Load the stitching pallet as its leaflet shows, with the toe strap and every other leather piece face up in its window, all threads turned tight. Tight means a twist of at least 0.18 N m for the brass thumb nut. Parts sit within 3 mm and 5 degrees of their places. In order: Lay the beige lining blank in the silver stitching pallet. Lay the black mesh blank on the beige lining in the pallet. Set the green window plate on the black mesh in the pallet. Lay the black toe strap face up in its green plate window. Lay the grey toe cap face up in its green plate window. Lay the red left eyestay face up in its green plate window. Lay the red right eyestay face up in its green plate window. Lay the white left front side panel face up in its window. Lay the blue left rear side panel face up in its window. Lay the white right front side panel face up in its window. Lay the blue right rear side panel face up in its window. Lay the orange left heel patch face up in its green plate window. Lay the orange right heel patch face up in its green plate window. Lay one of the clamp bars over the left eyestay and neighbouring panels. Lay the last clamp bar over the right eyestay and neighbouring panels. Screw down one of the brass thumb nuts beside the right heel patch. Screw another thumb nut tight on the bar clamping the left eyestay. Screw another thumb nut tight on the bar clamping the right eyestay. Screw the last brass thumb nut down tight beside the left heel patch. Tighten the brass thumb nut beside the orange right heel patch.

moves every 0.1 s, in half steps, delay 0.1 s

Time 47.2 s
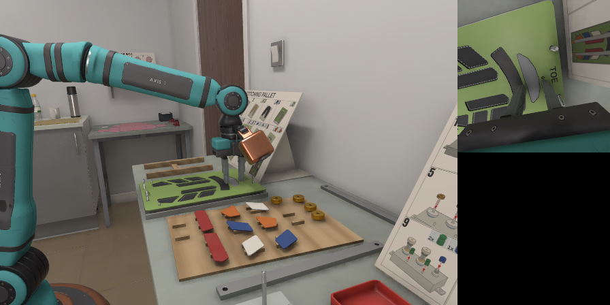C514 R500573453500600500594500533035

R496470498500480500500
R492454484500452500500
R487446469500424500500
R482450450502402499500
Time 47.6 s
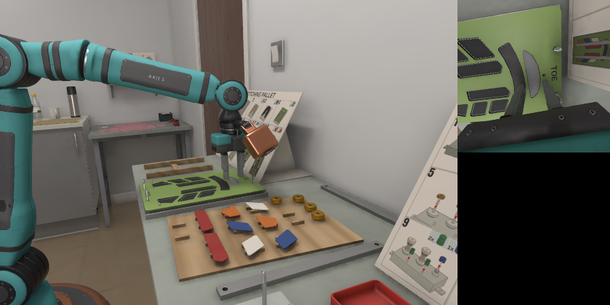C514 R500568452499600500588500548035

R476458437500392500500
R475472425500388500500
R472480422500386500500
R472486419500384500500
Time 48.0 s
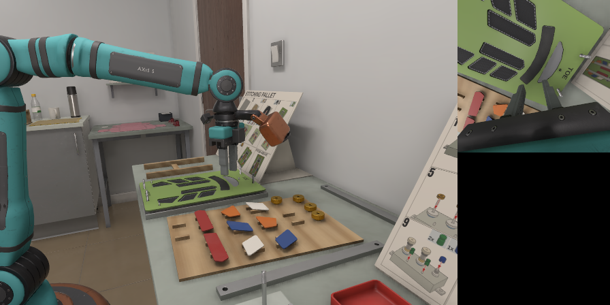C514 R497562442499600500545500589035

R471490418500384500500
R472494419500384500500
R471496418500384500500
R472498419500384500500
